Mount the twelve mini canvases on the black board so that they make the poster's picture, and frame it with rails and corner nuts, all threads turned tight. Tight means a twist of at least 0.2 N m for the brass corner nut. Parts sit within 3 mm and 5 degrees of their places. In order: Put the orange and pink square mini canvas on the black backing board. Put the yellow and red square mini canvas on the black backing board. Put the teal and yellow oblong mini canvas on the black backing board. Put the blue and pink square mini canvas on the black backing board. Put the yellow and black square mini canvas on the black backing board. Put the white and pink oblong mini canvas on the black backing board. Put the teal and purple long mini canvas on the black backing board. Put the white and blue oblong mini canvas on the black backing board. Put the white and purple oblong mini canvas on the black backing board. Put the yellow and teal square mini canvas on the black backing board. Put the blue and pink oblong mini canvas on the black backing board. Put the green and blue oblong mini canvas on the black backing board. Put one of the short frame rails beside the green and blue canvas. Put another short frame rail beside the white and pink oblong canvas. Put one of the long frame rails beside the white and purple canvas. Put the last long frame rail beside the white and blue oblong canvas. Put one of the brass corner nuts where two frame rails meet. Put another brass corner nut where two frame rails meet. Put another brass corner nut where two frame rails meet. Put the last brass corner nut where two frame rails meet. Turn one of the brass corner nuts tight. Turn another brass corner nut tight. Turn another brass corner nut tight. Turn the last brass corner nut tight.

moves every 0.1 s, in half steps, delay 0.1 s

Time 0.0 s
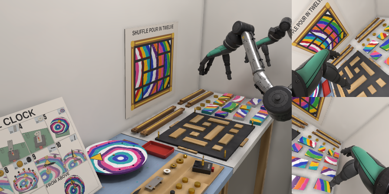C519 R641583644500600500428500570096t515488623i521606624m504606625r487607622l472604602e717595612 L575582572500600500572500431096t515512623i521394624m504394625r487393622l472396602e608584489

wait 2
Ri501500500r500489501l500498501
Ri502500500m501500500r500458494l502476507
Rm502500500r502436467l506446496
Rm502500500r503447447l507438468
Ri501500500r502475452l504461454
Rl501487464
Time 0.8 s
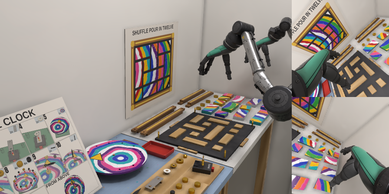C519 R641583644500600500428500570096t515488623i523606624m506606625r490540582l478542588e717595612 L575582572500600500572500431096t515512623i521394624m504394625r487393622l472396602e608584489

Rl501500483
Rr500500498l501500495
Rl501500496 L503484490
Rl500500498 L504460474
L507430456e477472488
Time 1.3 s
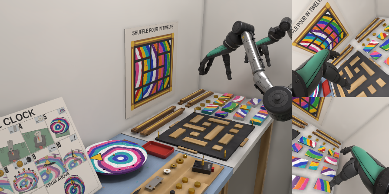C519 R641583644500600500428500570096t515488623i524605624m506606625r490540567l479539560e717595612 L575580571500600500572500431096t515512623i521394624m504394625r487393622l472396602e607584489

L511406443e457440464
L511392435e443406439
L512386429e446386424
L512386429e462382423
L513388431e478384428
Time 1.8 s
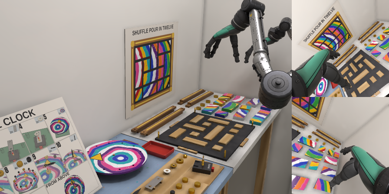C519 R641583644500600500428500570096t515488623i524605624m506606625r490540566l478539560e717595612 L577556556500600500572500431096t515512623i521394624m504394625r487393622l472396602e596561474

L511404443e493398433
L508426454e502418448
L504452472e507442462
R500500500
L500496498
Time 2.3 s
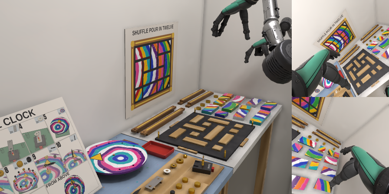C519 R641583644500600500428500570096t515488623i524605624m506606625r490540566l478539560e717594612 L580537544500600500572500431096t515512623i521394624m504394625r487393622l472396602e596543463

hold
hold
B501503504
B502512515
B503524530
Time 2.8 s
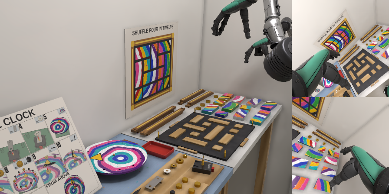C519 R640583643500600500428500569096t515488623i524605624m506606625r490540566l478539560e715595612 L579536543500600500573500431096t515512623i521394624m504394625r487393622l472396602e596543460

B504536545
B506545557
B506553566
B506557572
B506559575
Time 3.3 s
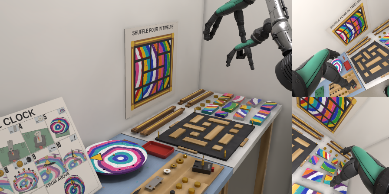C519 R604583615500600500416500554096t515488623i524605624m506606625r490540566l478539560e681595597 L563537506500600500584500446096t515512623i521394624m504394625r487393622l472396602e596543424

B506557573
B505554568
L504498500 B505547560
B505538549
B504527534
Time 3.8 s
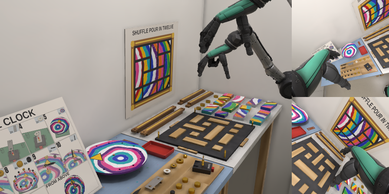C519 R568583571501600501406500533096t515488623i524605624m506606625r490540566l478539560e649594573 L554537454500600501595500468096t515512623i521394624m504394625r487393622l472396602e604543386

B502515518
hold
hold
hold
hold
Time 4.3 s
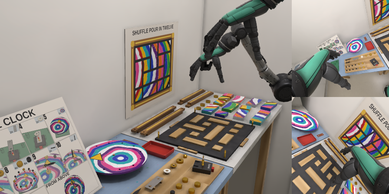C519 R563583562500600501404500529096t515488623i524605624m506606625r490540566l478539560e645594569 L554536446500600500596500472096t515512623i521394624m504394625r487393622l472396602e606543381

hold
hold
hold
hold
hold
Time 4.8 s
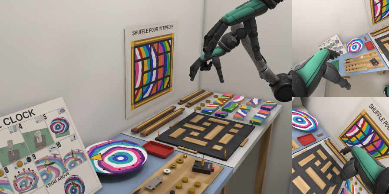C519 R563583562500600501404500529096t515488623i524605624m506606625r490540566l478539560e645594569 L554537445500600500596500472096t515512623i521394624m504394625r487393622l472396602e606543381

R498498500
R494494500504496502500e499494512
R490490499508492505500e498490526
R486488501511490507500e499484538
R482488503515488507500e498478548
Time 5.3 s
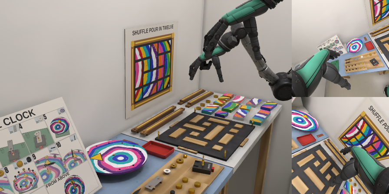C519 R561582562498600504403497525096t515488623i524605624m506606625r490540566l478539560e645593574 L554537445500600500596500472096t515512623i521394624m504394625r487393622l472396602e606544381

R480486504517486507500e499468558
R477488506519484508500e501462568
R479494512521482508500e506454575
R482502521522482506500e512446581
R488508531520482502500e519434584
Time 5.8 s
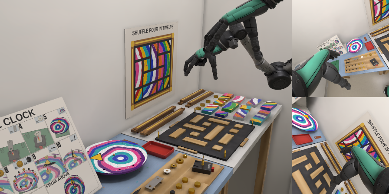C519 R556579565490597521401488511096t515488623i524605624m506606625r490540566l478539560e645582591 L554537445500600500596500472096t515512623i521394624m504394625r487393622l472396602e606543381

R494516546520486498500e527426584
R503522562518490495500e538420581
R514528579515494493500e548416578
R525530596509500491500e559412571
R535532611505506488500e567410561
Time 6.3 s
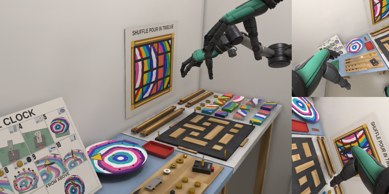C519 R556584581491593536400491499096t515488623i524605624m506606625r490540566l478539560e655561611 L554537445500600500596500472096t515512623i521394624m504394625r487393622l472396602e606543381

R547528622501512488500e576412552
R560526629497518490500e583416541
R572522632492524493500e592422529
R580516629488528495500e595432517
R587514621486530497500e594442507
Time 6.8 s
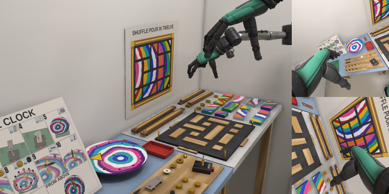C519 R571591612504594535401499514096t515488623i524605624m506606625r490540566l478539560e676541620 L554537445500600500596500472096t515512623i521394624m504394625r487393622l472396602e606543381

R590510611484532501500
R590508599484532505500
R587508587484530505500
R579506572485528507500e570478483 Le500502500
R568504557485526507500e559490485
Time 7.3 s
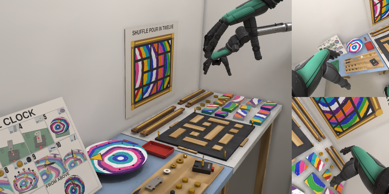C519 R594594638509598519408501540096t515488623i524605624m506606625r490540566l478539560e697531618 L554537445500600500596500472096t515512623i521394624m504394625r487393622l472396602e606543381

R557504543487522507500
R546506532492516505500
R530502520494512504500
R515500511
hold
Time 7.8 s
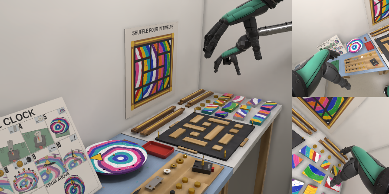C519 R606595646506599509416500554096t515488623i524605624m506606625r490540566l478539560e706529615 L554537445500600500596500472096t515512623i521394624m504394625r487393622l472396602e606543381

R500500500500500500500
hold
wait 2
R500500500
R500508500e498502500 L500508500e502506498
R500522500e496506500 L498522500e502516496
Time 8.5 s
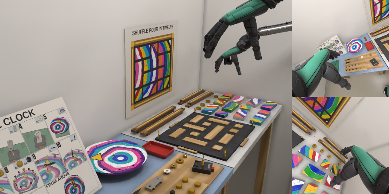C519 R606596646506599509416500554096t515488623i524605624m506606625r490540566l478539560e706529615 L554537445500600500596500472096t515512623i521394624m504394625r487393622l472396602e606544380

R500540500e494516500 L498540500e500532496
R500552500e492524499 L498552500e500542494
R498558500e490528501 L498558500500500498500e505548492
R498556500500500500500e490524501 L498556500e507544492
R500546500e490522499 L500546500e502540496
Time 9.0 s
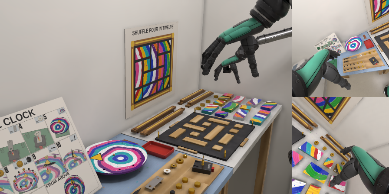C519 R606609646506599509416501554096t515488623i524605624m506606625r490540566l478539560e703535615 L553550446501600500596499472096t515512623i521394624m504394625r487393622l472396602e608554379

R502538500e494520498 L502540500e498540498
R502536500e494520498 L502538498e496544500
R500534500e492514497 L502536498e496542500
R500524500e492508493 L502524498500500502500e496530498
Re494500494 Le498510496
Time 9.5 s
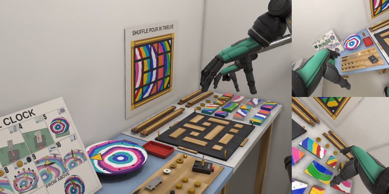C519 R606618647506599509416500554096t515488623i524605624m506606625r490540566l478539560e701539614 L554560445500600500596500472096t515512623i521394624m504394625r487393622l472396602e607564379

L502500498
L502494500
R502500500
hold
R504504506t500503501i500494501m500497500
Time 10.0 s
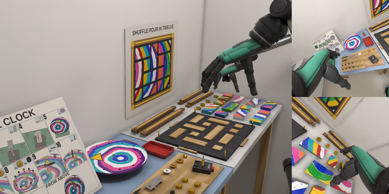C519 R606618646506599509416500554096t515488623i524605624m506606625r490540566l478539560e701539614 L554559445500600500596500472096t515512623i521394624m504394625r487393622l472396602e607563378

R511508535t500509501i500488501m500491500
R523516568t500512501i500486501m500488500
R535524597t500511500i500488500m500488500
R543528616502502502500t500511500i500489500m500488500
R544530626t500512500i500496500m500488500 L500500500
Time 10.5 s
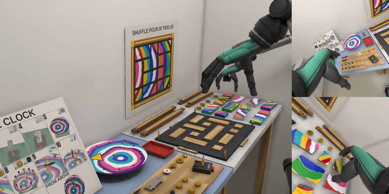C519 R612623664506599508416500554072t515502624i524587626m506591625r490540566l478539560e700540615 L554559445500600500596500472096t515512623i521394624m504394625r487393622l472396602e607563378

R541534616t500507500i500496500m500495500
R528544578t500505500i500498500m500495500
R515548539t500504500i500496500r500501499
R505534512t501514499i500492499m500492499r500500497l501501498
R502514504t500504500i500498500m500498500r500500499l501500500
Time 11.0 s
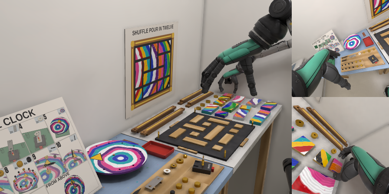C519 R618633682505600508416500554053t515513624i524581625m506582625r490540565l478539559e695548618 L554560446500600500596500472096t515512623i521394624m504394625r487393622l472396602e607564378

Rt500497500i500502500m500501500r500500501
Rl500500501
R500500498i500502500
hold
hold
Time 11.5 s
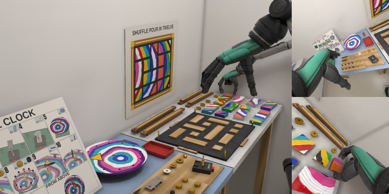C519 R618633682505599509416500554057t515511624i524583625m506583625r490540566l479539560e695548618 L554560445500600500596500472096t515512623i521394624m504394625r487393622l472396602e607564378

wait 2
R498508500
R494516498500502498500
R496526498
R498528500
R500522500
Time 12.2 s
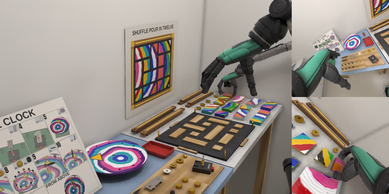C519 R617638681506599509417501555057t515511624i524583625m506583625r490540566l479539560e694550619 L554560445500600500596500472096t515512623i521394624m504394625r487393622l472396602e607564378

R500510500
hold
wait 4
R500502498
hold
hold
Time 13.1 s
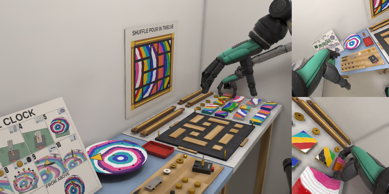C519 R617639681506599509417500555057t515511624i523583625m506583625r490540566l479539560e693551619 L554560445500600500596500472096t515512623i521394624m504394625r487393622l472396602e607564378

hold
Rt500506500i500495500m500495500
hold
Rm500495500
Rt500504500i500495500m500495500
Rt500499500i500495500m501500500
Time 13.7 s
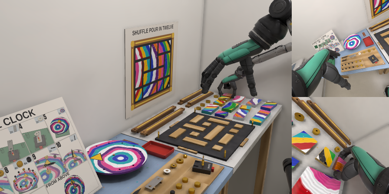C519 R617639681506599509417500555048t515515624i523580625m506578625r490540566l479539560e693551619 L554560445500600500596500472096t515512623i521394624m504394625r487393622l472396602e607564378

hold
Ri500495500m500501500
Ri501500500m500499500
Rt500506499i500497499m499497499r500500499l500500499
Rt500512499i500495499m500494499r500500497l500500497
Rt501516498i499492499m500493498l501500497
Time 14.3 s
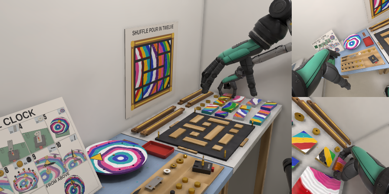C519 R617639681506599509417500555047t515516624i524577625m506577625r490540565l478539559e693551619 L554560445500600500596500472096t515512623i521394624m504394625r487393622l472396602e607564378

Rt501514498r500500497
R498484498t501514498i499491499m500492498r500500497l501501498
R496454496500502500500l501501498
R488436477498510500500r500500497l500500498
R474444444498522500500r500500497l500500498
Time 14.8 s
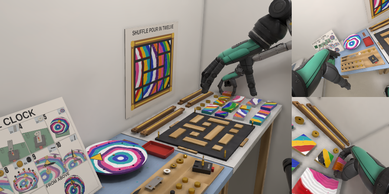C519 R617632680506599508418500557045t515516624i523577625m507577625r490540561l479540555e695547618 L554560446500600500596500472096t515512623i521394624m504394625r487393622l472396602e607564378

R460462417498534500500
R448480396500544500500r500501497l500501498
R441494383500552500500
R435500377500556500500
R435500377500556500500r500501499l500501498
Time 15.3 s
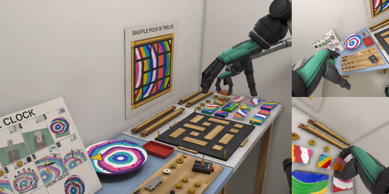C519 R604627653509599506446500584045t515516624i523577625m507577625r490541557l478541552e693549619 L554560445500600500596500472096t515512623i521394624m504394625r487393622l472396602e607563378

R438502375500556498500
R440502373498556498500
R438502373498556498500r500501499e382614497
R441502377498554498500e373600482
R450500398500544498500
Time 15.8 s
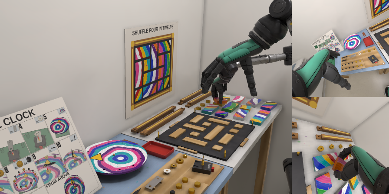C519 R589626622509600501492500600045t515516624i523576625m507577625r490542556l478542551e669574620 L554560445500600500596500472096t515512623i521394624m504394625r487393622l472396602e607563378

R462504419498534498500e408538477
R467504429498528498500e415484487
R465502429498530498500e406444491
R460500419498536498500e393428482
R457500408498542498500e385436463
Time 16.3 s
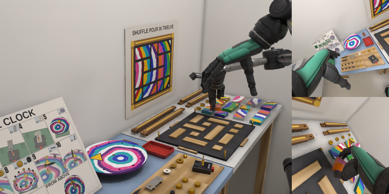C519 R579627602510599498522500598045t515516624i523576625m507577625r490542556l478542551e644571616 L554560445500600500596500472096t515512623i521394624m504394625r487393622l472396602e607563378

R450500396500548498500e384448445
R447500387500552500500e385462427
R457518406500542500500e409476431
R474538444498524500500e444486451
R490540477498510500500e472492474
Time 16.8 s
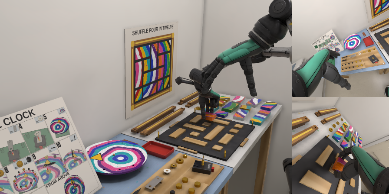C519 R568631579509599495555499584045t515516624i523576625m507577625r490542556l478542551e620562600 L554560445500600500596500472096t515512623i521394624m504394625r487393622l472396602e607563378

Re489490489
R500504500
R502500500e500488500
Re498490500
hold
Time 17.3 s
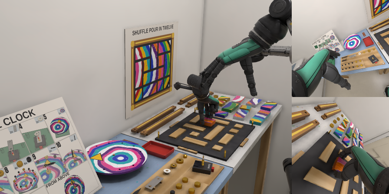C519 R568633578508600495556500583045t515516624i523576625m507577625r490542556l478542551e618559599 L554560445500600500596500472096t515512623i521394624m504394625r487393622l472396602e607563378

hold
hold
hold
hold
R496498506500502500500
R491498509e494490494
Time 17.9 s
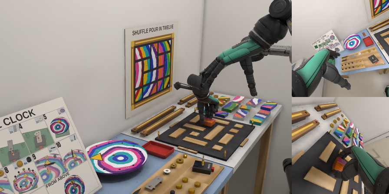C519 R567633578509599494556500583045t515516624i523576625m507577625r490542556l478542551e618559599 L554560445500600500596500472096t515512623i521394624m504394625r487393622l472396602e607563378

R493504508e494486494
R498510502e491492491
R500516498e494500494
R500512500
R500508500
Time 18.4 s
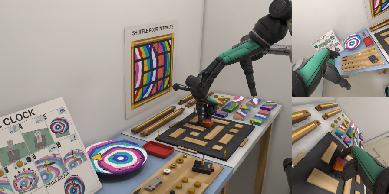C519 R566635579509599494556500583045t515516624i523577625m507577625r490542556l478542551e617557597 L554559445500600500596500472096t515512623i521394624m504394625r487393622l472396602e607563378

R500506500
hold
hold
Rt500507499i500496499m500496499
Rt501500500i500499500m500499500
Rt500499500i500501500m500501500
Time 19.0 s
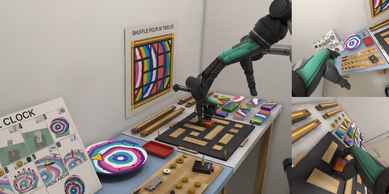C519 R566636579509599495556500583046t514516624i523577625m507577625r490542556l478542551e616558597 L554560445500600500596500472096t515512623i521394624m504394625r487393622l472396602e607563378

Rt500499500i500502500m500502500
Rt500498500i500503500m500502500
Rt500497500i500503500m500503500
Ri500504500
hold
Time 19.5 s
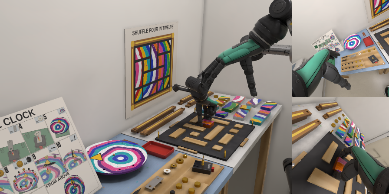C519 R566636579508599495556500583052t514512624i523579625m507581625r490542556l478542551e616558597 L554560445500600500596500472096t515512623i521394624m504394625r487393622l472396602e607563378

Ri500504501
R502500500
R502484502
R503458508
R512442531i500500499r500499502l500499502e520454522
R531450567502500502500i500499499r500499504l500499503e545448542
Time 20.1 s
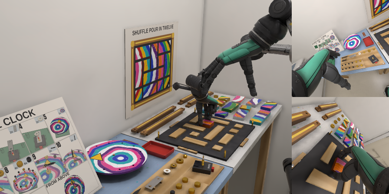C519 R567631580508599494556500583055t514512624i523583626m507581625r490542556l478542551e619553599 L554560445500600500596500472096t515512623i521394624m504394625r487393622l472396602e607563378

R546470598i500499500l501498506e568462557
R553488615502500504500r500499506l500500504
R555498621504500504500l500500502
R555500621r500499505l500500502
R555498619504500502500r500500502
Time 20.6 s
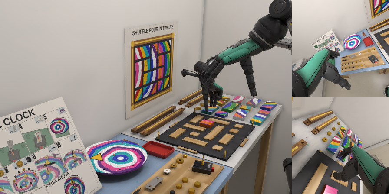C519 R579626607505600496556500583055t514512624i523582626m507581625r490540563l478540556e639549614 L554560446500600500596500472096t515512623i521394624m504394625r487393622l472396602e607563378

R555498619504500504500r500500502
R555500619506500504500l500500502
R553500619506500504500
R553502619504500504500e569506515
R551510614504500504500l501499501e563512511
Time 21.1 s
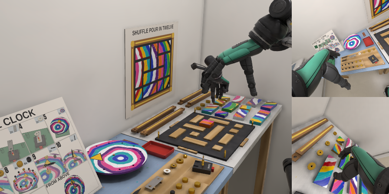C519 R592626637502600499556500583055t514512624i523582626m507581625r490540566l478540559e659551621 L554560445500600500596500472096t515512623i521394624m504394625r487393622l472396602e607563378

R541524589
R526544552
R508542521
R502526504e498514500
hold
